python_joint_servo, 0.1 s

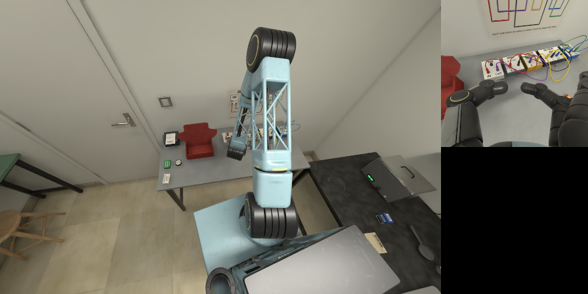R joints 21 47 13 145 25 -68 82, 591 -172 218, 68 -45 -58, -53 -85 4, 23, tips 0 -24 158, 30 124 157, 0 22 160, -30 124 158. Torso joints 682. Camera 10 179 1025, 56 -20 -80, -34 -94 0
arm.servo_j([0.359, 0.814, 0.223, 2.527, 0.438, -1.184, 1.436])
arm.gripper.move(0.023)
arm.move_thumb(0.000, -0.024, 0.158)
arm.move_index(0.030, 0.124, 0.157)
arm.move_middle(0.000, 0.022, 0.160)
arm.move_ring(-0.030, 0.124, 0.158)
torso.move(0.682)

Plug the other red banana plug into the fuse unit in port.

finish()
